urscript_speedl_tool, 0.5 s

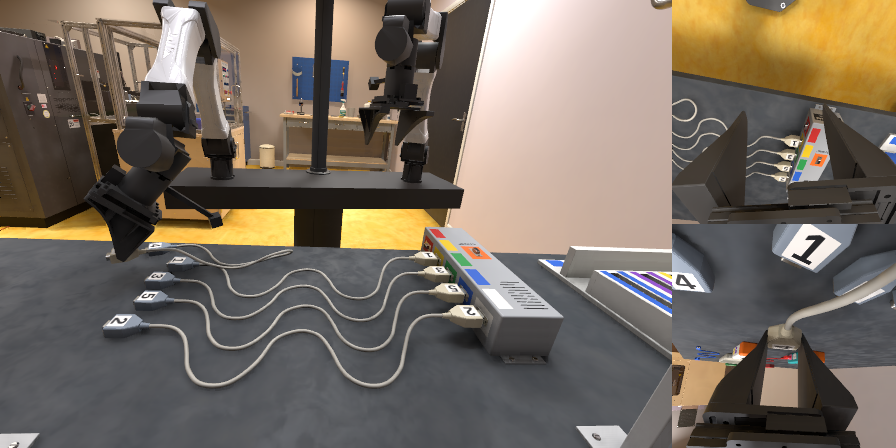R -345 254 463, -59 74 -33, 47 -2 -88, 30. L 111 70 718, 0 100 -4, 94 1 35, 75. Camera 300, 2 37 93, 100 -6 0

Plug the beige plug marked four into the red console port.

speedl(in_tool([0.046, 0.181, -0.051, -0.20, 0.00, -0.22]), a=5) # right
rq_move(187) # right
speedl(in_tool([-0.116, 0.130, 0.003, -0.02, -0.01, -0.55]), a=5) # left
rq_move(0) # left
